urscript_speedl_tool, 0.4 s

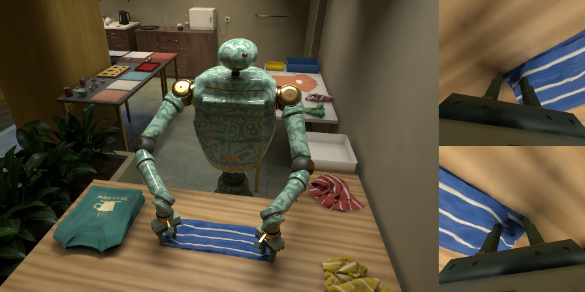R -217 984 883, 0 100 0, -81 0 -59, 48. L 190 983 800, 0 100 0, -58 0 81, 38. Base. Camera 1801, 0 51 86, 100 0 0

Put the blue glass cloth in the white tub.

speedl(in_tool([-0.001, 0.001, -0.109, 0.00, 0.01, 0.00]), a=5) # right
rq_move(143) # right
speedl(in_tool([-0.001, -0.002, -0.105, 0.00, 0.00, 0.00]), a=5) # left
rq_move(160) # left
set_base([0.000, 0.000, 0.000])
